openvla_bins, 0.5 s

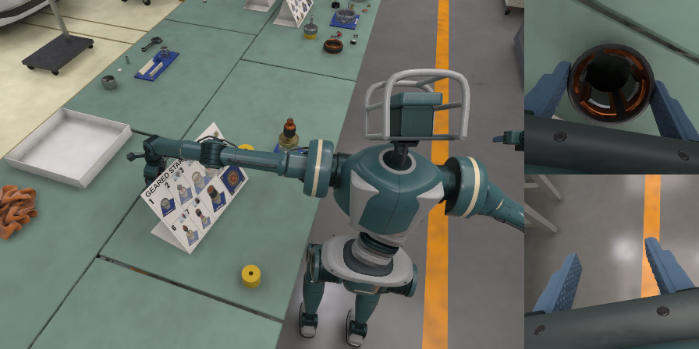R 926 -130 1326, 7 -3 100, 100 7 -7, 66. L -439 19 1429, -22 60 76, 12 -76 64, 80. Base. Camera 1171, 0 -66 -75

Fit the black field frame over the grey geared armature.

128 128 128 128 128 128 153 137 74 98 128 129 129 162 128 128 128
